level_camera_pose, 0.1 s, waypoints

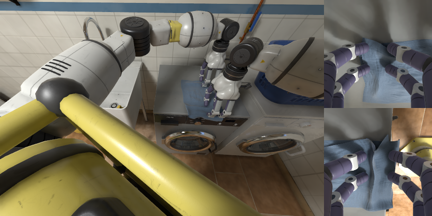R 312 521 414, 0 100 0, -4 0 -100, 50, tips 29 -38 234, 29 37 234, -29 37 234, -29 -38 234. L 339 521 675, 0 100 0, -4 0 -100, 41, tips 29 33 234, 29 -33 234, -29 -32 233, -29 31 234. Camera 1395, 0 78 63, 100 0 0
R578630353500600500496500400050t500500500i500500500m500500500r500500500 L585630419500600500496500400041t500500500i500500500m500500500r500500500

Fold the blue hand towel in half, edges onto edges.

R578631354500600500497500400049t500501500m500499499r500502500 L585631419500600500496500400042t500500501i500499500m500499501r500501500
